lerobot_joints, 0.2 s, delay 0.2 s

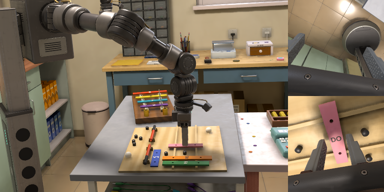R joints 85 76 -124 76 -52 8 -53, 364 -672 841, -1 1 -100, -56 -83 0, 37. L joints 130 38 -124 109 -73 26 136, 498 307 1155, 0 0 -100, -34 -94 0, 110. Torso joints 809. Base. Camera -386 -1871 1413, 43 86 -27, 89 -46 -7
{"right_j1.pos": 84.5, "right_j2.pos": 76.3, "right_j3.pos": -124.1, "right_j4.pos": 76.0, "right_j5.pos": -51.6, "right_j6.pos": 7.9, "right_j7.pos": -53.0, "right_grip.pos": 34, "left_j1.pos": 129.5, "left_j2.pos": 37.9, "left_j3.pos": -123.9, "left_j4.pos": 109.2, "left_j5.pos": -72.9, "left_j6.pos": 26.0, "left_j7.pos": 136.2, "left_grip.pos": 100, "t1.pos": 809.2, "forward.pos": 0.0, "left.pos": 0.0, "turn_left.pos": 0.0}

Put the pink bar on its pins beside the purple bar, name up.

{"right_j1.pos": 82.0, "right_j2.pos": 75.4, "right_j3.pos": -124.2, "right_j4.pos": 75.0, "right_j5.pos": -48.7, "right_j6.pos": 8.3, "right_j7.pos": -52.5, "right_grip.pos": 34, "left_j1.pos": 129.5, "left_j2.pos": 38.0, "left_j3.pos": -123.9, "left_j4.pos": 109.2, "left_j5.pos": -72.9, "left_j6.pos": 26.0, "left_j7.pos": 136.2, "left_grip.pos": 100, "t1.pos": 809.3, "forward.pos": 0.1, "left.pos": 0.0, "turn_left.pos": 0.0}
